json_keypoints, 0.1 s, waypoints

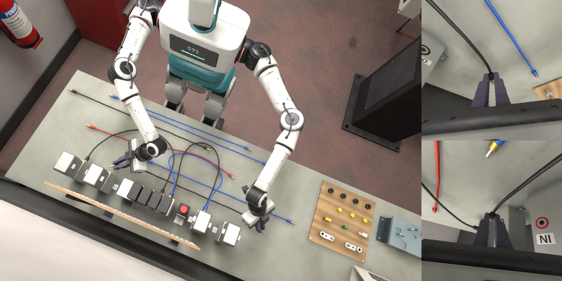R 635 -131 59, 37 -60 -71, 85 52 0, 12. L 641 537 58, 27 42 -87, -85 53 0, 12. Base. Camera 780 214 1241, -33 -1 -94, -37 92 12
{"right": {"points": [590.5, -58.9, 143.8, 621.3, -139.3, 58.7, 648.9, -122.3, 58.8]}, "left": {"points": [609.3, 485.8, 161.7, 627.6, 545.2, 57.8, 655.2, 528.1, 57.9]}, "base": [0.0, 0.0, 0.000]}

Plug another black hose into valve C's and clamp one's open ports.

{"right": {"points": [573.6, -55.9, 195.2, 615.8, -130.1, 110.3, 632.1, -118.0, 110.2]}, "left": {"points": [593.1, 484.9, 211.8, 621.2, 538.6, 107.7, 637.4, 526.4, 107.8]}, "base": [0.1, 0.0, 0.000]}
